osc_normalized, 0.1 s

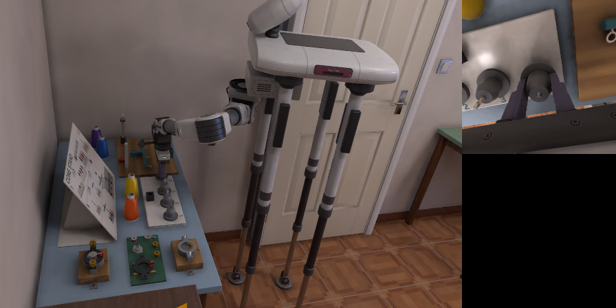R 553 50 60, -1 0 -100, 25 -97 0, 33. Base. Camera 409 1511 998, -8 -87 -49, -99 3 11

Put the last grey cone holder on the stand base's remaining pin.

[0.000, -0.001, -0.036, 0.006, -0.002, 0.000, 0.99, 0.000, 0.000, 0.000]
